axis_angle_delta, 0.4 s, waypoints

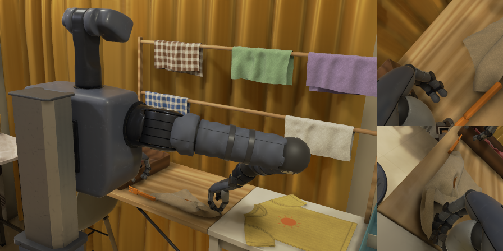R 401 -264 20, 0 0 -100, 8 100 0, 0, tips 16 44 122, 23 57 125, 6 53 124, -10 43 56, -22 42 51. L 404 80 70, 0 1 -100, -93 37 0, 32, tips 15 -23 124, 24 -71 125, 7 -70 125, -9 -40 66, -22 -40 61. Base. Camera -715 -689 680, 86 43 -28, 46 -89 4

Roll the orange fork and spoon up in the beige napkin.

right position: 0.0 0.0 0.0; thumb: 0.1 1.0 -0.4; index: -0.1 -0.6 -0.2; middle: 0.0 -0.4 -0.2; ring: 0.0 0.0 0.0; little: 0.0 0.0 0.0
left position: 1.1 -1.8 0.2; rotation: -0.02 0.00 -1.00 11.0; thumb: 0.0 0.0 0.0; index: 0.0 0.0 0.0; middle: 0.0 0.0 0.0; ring: 0.0 0.0 0.0; little: 0.0 0.1 -0.1
base: 0.0 0.0 0.0
